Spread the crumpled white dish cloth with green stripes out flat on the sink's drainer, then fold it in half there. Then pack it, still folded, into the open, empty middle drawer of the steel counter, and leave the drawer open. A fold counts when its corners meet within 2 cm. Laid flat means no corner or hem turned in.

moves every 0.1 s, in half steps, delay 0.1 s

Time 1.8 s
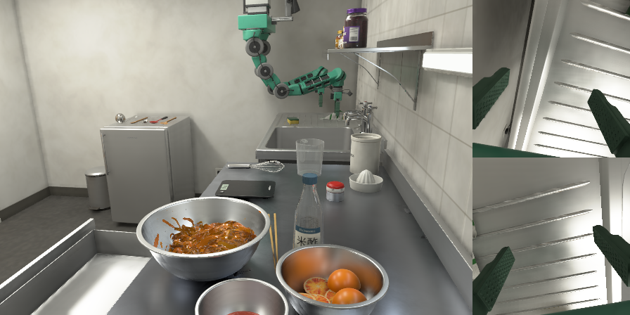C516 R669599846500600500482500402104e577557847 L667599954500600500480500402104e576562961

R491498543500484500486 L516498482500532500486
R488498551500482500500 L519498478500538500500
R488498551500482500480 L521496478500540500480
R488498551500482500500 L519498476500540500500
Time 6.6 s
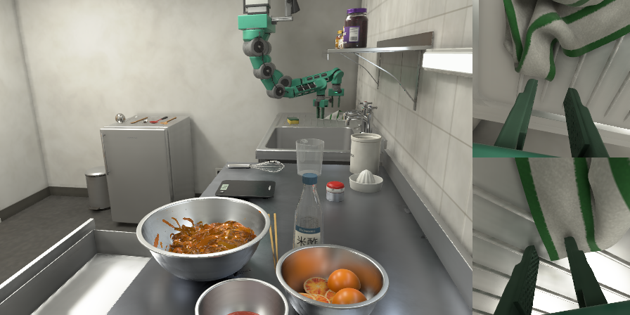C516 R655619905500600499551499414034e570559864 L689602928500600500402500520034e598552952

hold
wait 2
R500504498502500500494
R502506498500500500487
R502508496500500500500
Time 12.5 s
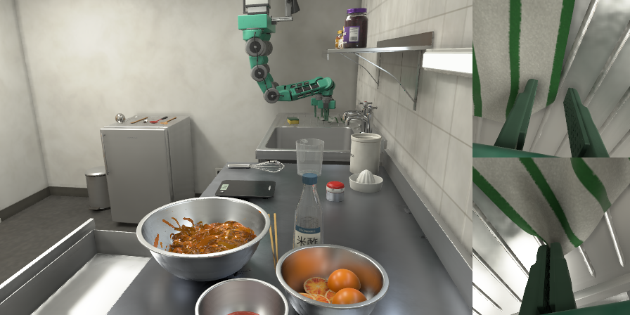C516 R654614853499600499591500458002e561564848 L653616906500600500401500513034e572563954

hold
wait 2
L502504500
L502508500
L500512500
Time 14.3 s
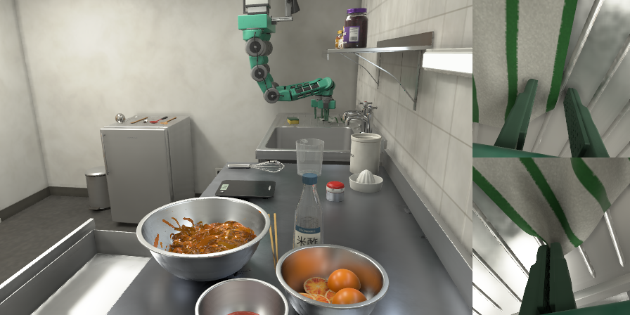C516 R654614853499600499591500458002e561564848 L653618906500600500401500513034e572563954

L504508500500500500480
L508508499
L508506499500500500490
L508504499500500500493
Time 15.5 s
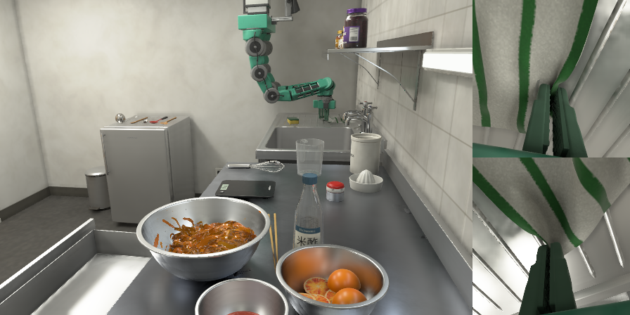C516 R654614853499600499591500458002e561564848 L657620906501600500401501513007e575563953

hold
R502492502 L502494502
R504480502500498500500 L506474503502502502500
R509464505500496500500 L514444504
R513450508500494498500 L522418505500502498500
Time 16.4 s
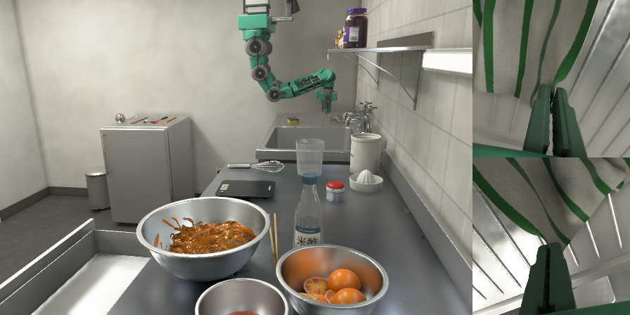C516 R659599855504600498593495463002e565562849 L664600908505600499401505514007e579560951

R531434514497494488500 L537434511497502488500
R521454511497496490500 L527456509499502490500
R509476505 L514478504
hold
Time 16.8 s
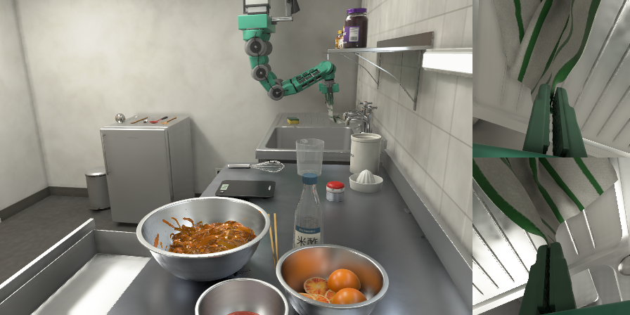C516 R664588858513599496593487467002e568560851 L670588910512599497402513516007e582557951

L500498500
hold
hold
hold
hold
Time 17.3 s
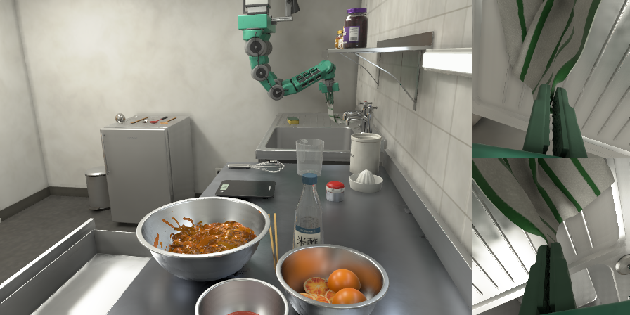C516 R664587858513599496593487467002e569559851 L670588910513599498402513516007e582557950

hold
R508488503500498498500 L510488503498500498500
R517470508499496494500 L521472509499500494500
R533446514497496490500 L539446515497502488500
R544428517496494485500 L550428520498502486500
R550418520496494483500 L560416523498502484500
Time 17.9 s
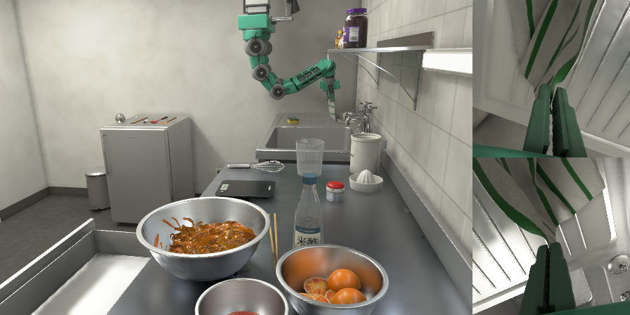C516 R667582859516599496593483468002e571558851 L674583911516599497403517516007e584556950

R554414523494492483500 L564416524498502484490
R555418525494492483500 L567416526496502481500
R559422525494492481500 L569420527496502481500
R563422528494494479500 L571422527496502479500
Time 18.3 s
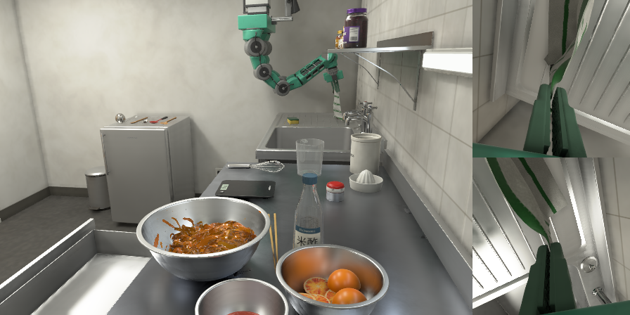C516 R677566863527596493592472474002e579552854 L686567916527596494405528517006e591551949

R563424528494494481500 L571424527498502480500
R569430531494494481500 L575432529498502482500
R573440533494494483500 L581440532498502484500
R580456536496496483500 L586454535498502484500
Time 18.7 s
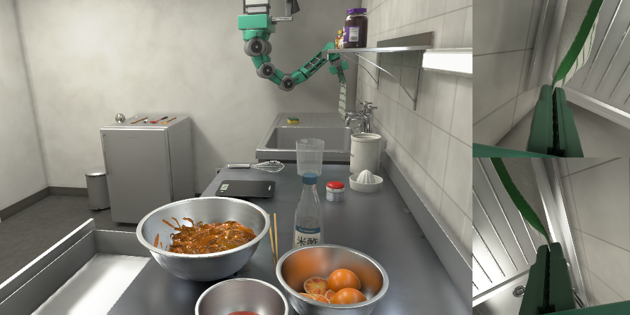C516 R690552868539592491589460479002e588545858 L700552921539592492410540518002e600546950

R582466536496496485500 L586466535498502486500
R569480531497498490500 L571480529497500490500
R550486522499498492500 L552486520497500492500
R525496511 L527494511
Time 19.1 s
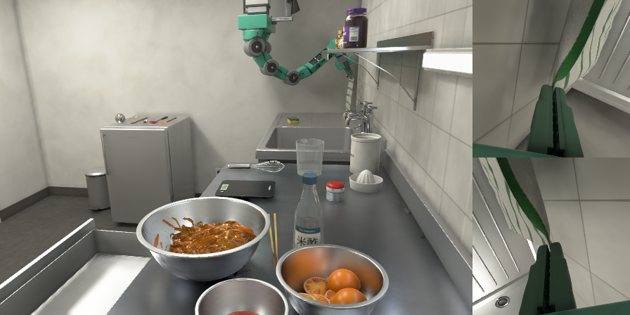C516 R705544875547588489586452482002e596537862 L716545927546588490414547518002e609540951

R509500505
hold
hold
hold
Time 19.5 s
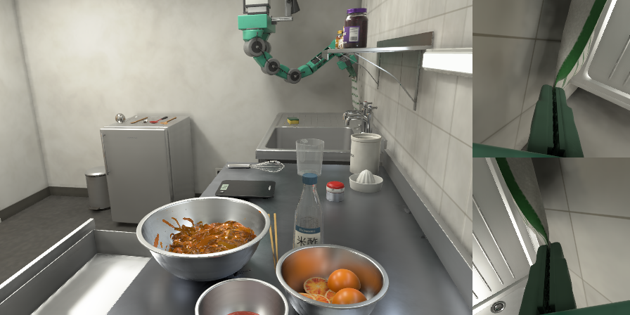C516 R708544876549587490585450483002e597535863 L719544929548587490415549518002e610540952

hold
hold
hold
hold
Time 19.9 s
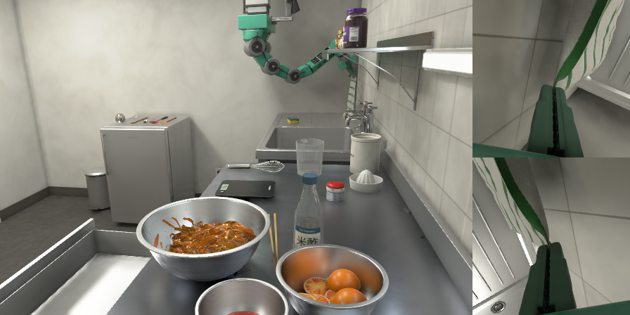C516 R708544876549587490585450483002e597535863 L719544929548587490415549518002e610540952

hold
hold
hold
hold
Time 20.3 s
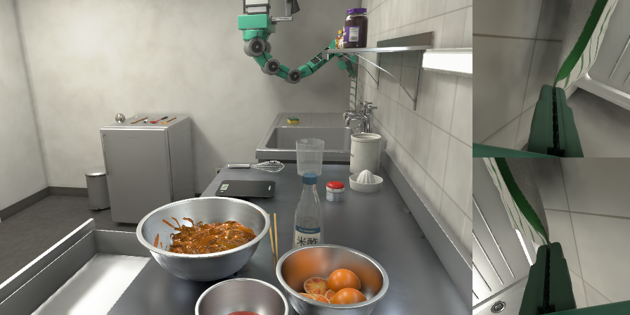C516 R708544876549587490585450483002e597535863 L719544929548587490415549518002e610540952

hold
hold
hold
hold
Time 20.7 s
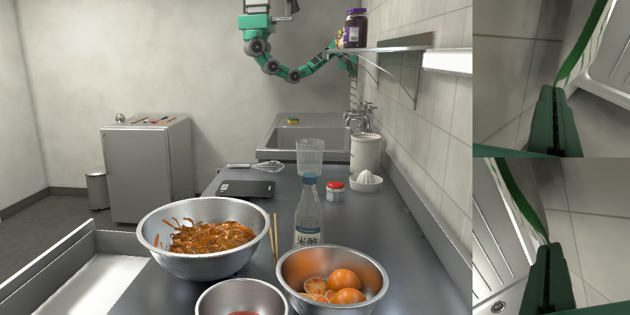C516 R708544876549587490585450483002e597535863 L719544929548587490415549518002e610540952

hold
hold
hold
hold
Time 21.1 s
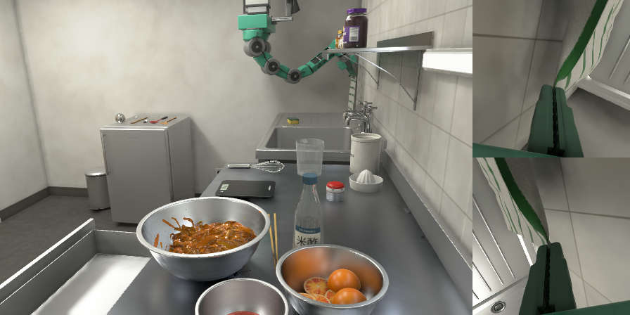C516 R708544876549587490585450483002e597535863 L719544929548587490415549518002e610540952

hold
hold
hold
hold
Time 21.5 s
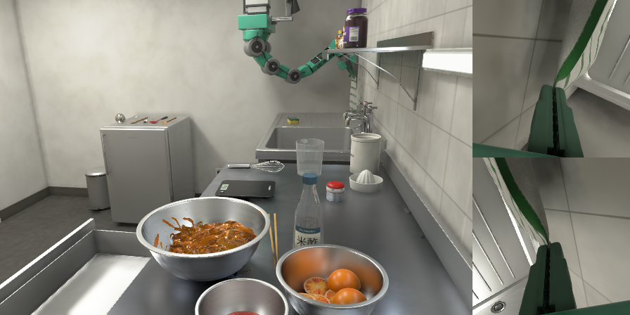C516 R708544876549587490585450483002e597535863 L719544929548587490415549518002e610540952

hold
hold
hold
hold
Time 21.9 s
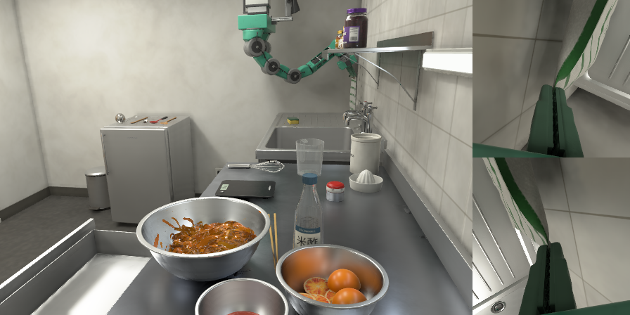C516 R708544876549587490585450483002e597535863 L719544929548587490415549518002e610540952

hold
hold
hold
hold
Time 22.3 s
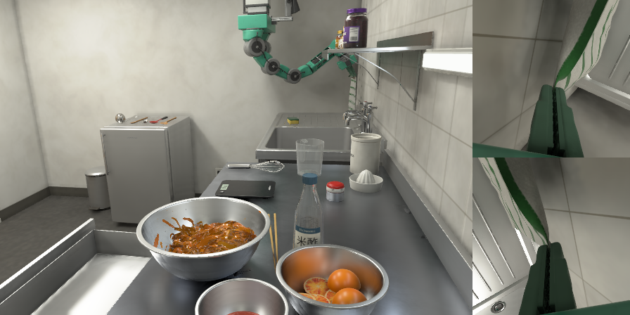C516 R708544876549587490585450483002e597535863 L719544929548587490415549518002e610540952

hold
hold
hold
hold
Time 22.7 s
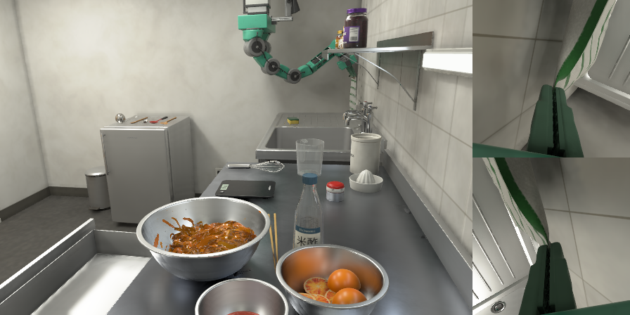C516 R708544876549587490585450483002e597535863 L719544929548587490415549518002e610540952

hold
hold
hold
hold
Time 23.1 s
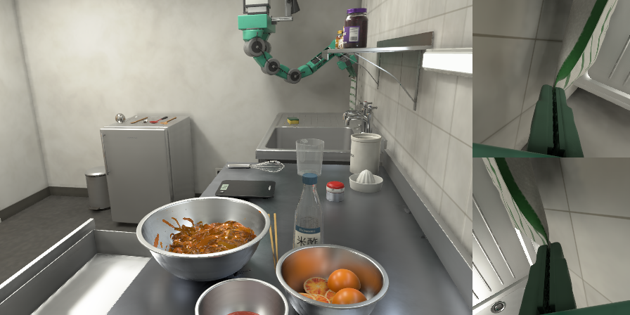C516 R708544876549587490585450483002e597535863 L719544929548587490415549518002e610540952

hold
hold
hold
hold
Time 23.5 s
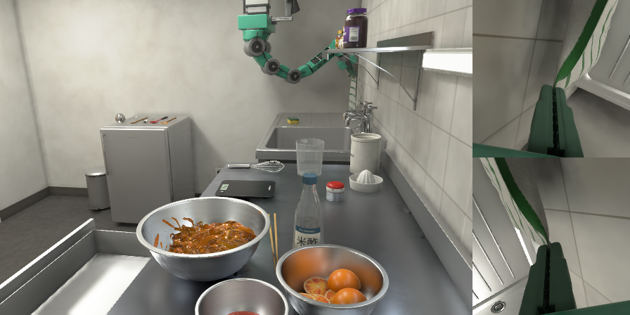C516 R708544876549587490585450483002e597535863 L719544929548587490415549518002e610540952

hold
hold
hold
hold
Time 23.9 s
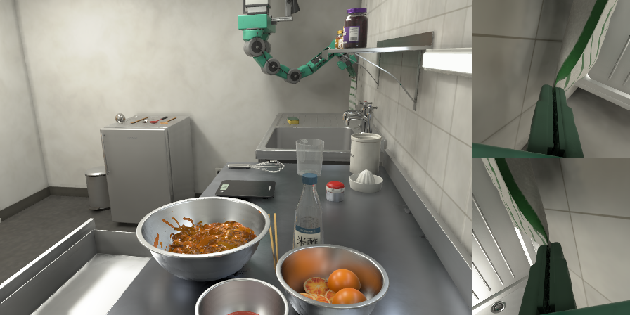C516 R708544876549587490585450483002e597535863 L719544929548587490415549518002e610540952

hold
hold
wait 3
R488510501 L490508503
R471520503500500502500 L473520507
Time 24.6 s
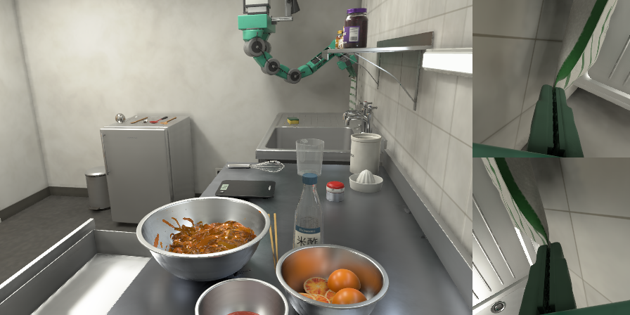C516 R708544876549587490585450483002e597535863 L719544929548587490415549518002e610540952

R447538508500500504500 L448538514502500502500
R428546511500500504500 L429550518502500504500
R413554516500500504500 L415554520501500506500
R409556517500500504500 L409556519
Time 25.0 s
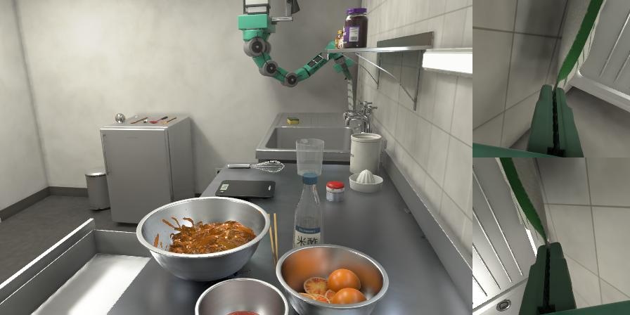C516 R702549877547587490586451483002e591542863 L713549930548587490415549518002e603546953

R407558517502500504500 L407556519502500504500
R405560517501500506500 L407558519501500506500
R407566517 L407564519
R411570517499500506500 L409572519501500506500
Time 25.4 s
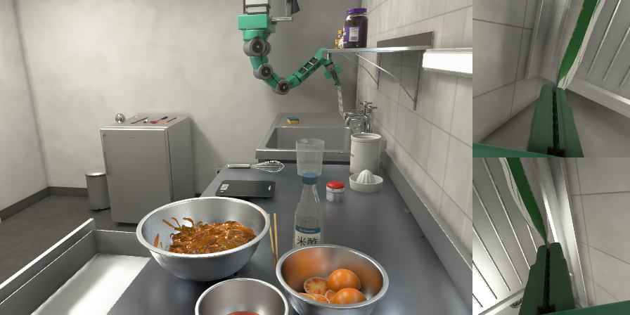C516 R682561881545589490587454482002e576554861 L693561935545589491413546518002e587556957

R413578518 L411580517
R413582518502500504500 L413582518502500504500
R413584518502500504500 L413584518502500504500
R413582516502500504500 L415582518501500506500
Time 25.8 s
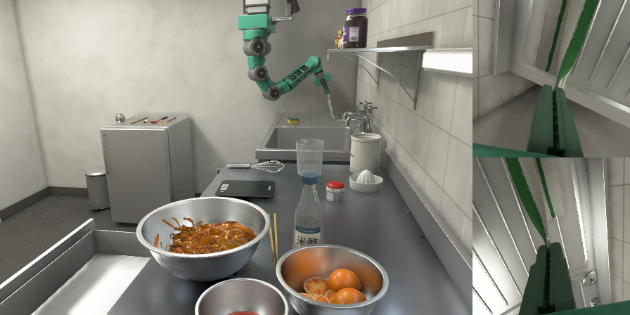C516 R664575885543590490588456482002e560562858 L676575938542590491412543519002e567562961

R415580516501500506500 L415580516
R413580516501500506500 L413580516501500506500
R413578516501500506500 L413576518501500506500
R415572516501500506500 L415572518501500506500
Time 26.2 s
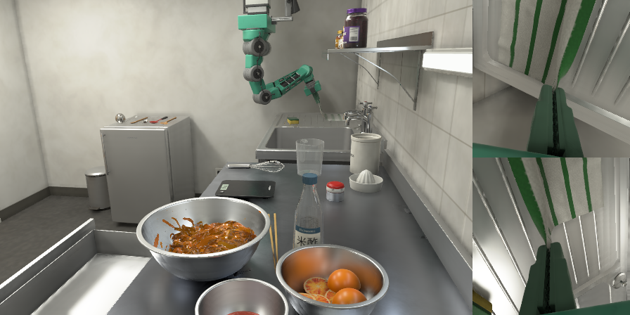C516 R648591888539592491590460482002e545567852 L659591942539592492410540519002e547564965

R415568518501500506500 L415568518501500506500
R417564518501500506500 L415566518501500506500
R422556515501500506500 L421554517501500506500
R432542514501500506500 L432542514
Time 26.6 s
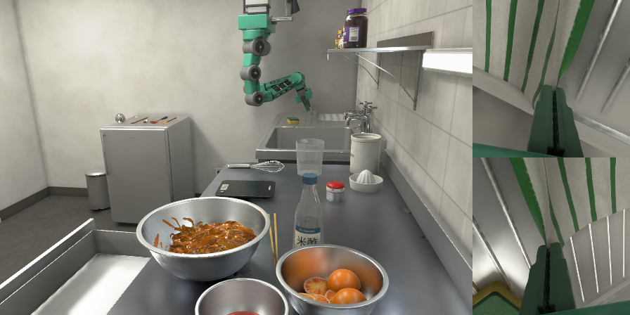C516 R631605891536593492591463481002e532568845 L643605945535593493409536519002e529561969

R446530510 L448528510500500504500
R463518508 L463518508
L481508504
R494502501
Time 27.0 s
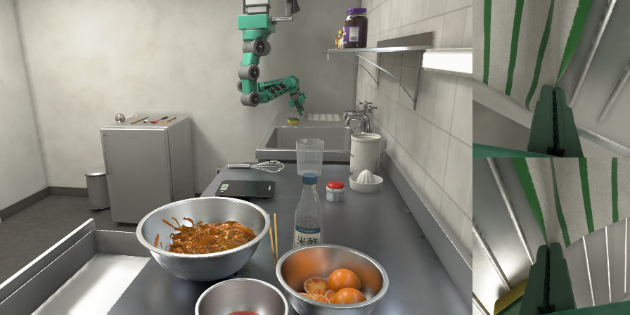C516 R620611893534594492592466481002e526568840 L632611948533594493408534519002e518556971

hold
hold
hold
R492510497 L494508499
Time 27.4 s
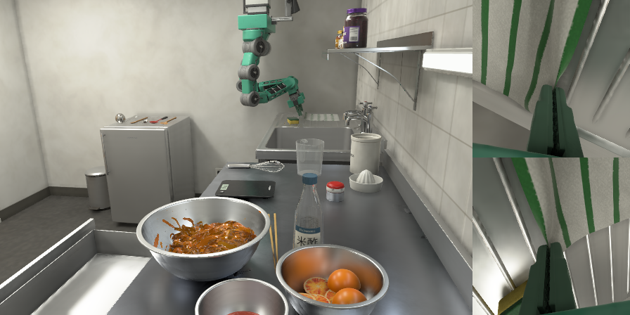C516 R619611894533594492592466481002e526568840 L631611948533594493408534519002e517556971

R485518494 L486518496
R477528493 L477528493
R477528493 L475528491
R479524493 L477524493
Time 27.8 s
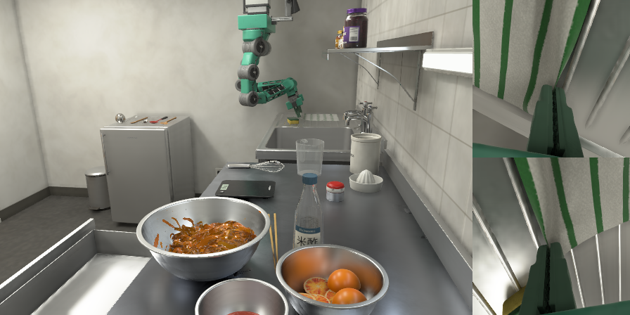C516 R616615893533594492592466481002e524567838 L628615947533594493408534519002e515555972

R483516494 L483518494
R490510497
hold
hold
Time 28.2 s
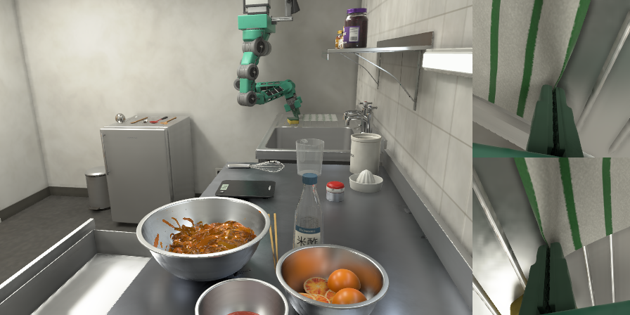C516 R613618892533594492592466481002e521567835 L625618946533594493408534519002e513553974

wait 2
R500496500500500500510 L498498500500500500510
R498494500500500500521 L496494502500500500521
R494490501 L494492501
R492490501502500504522 L492490501502500502520
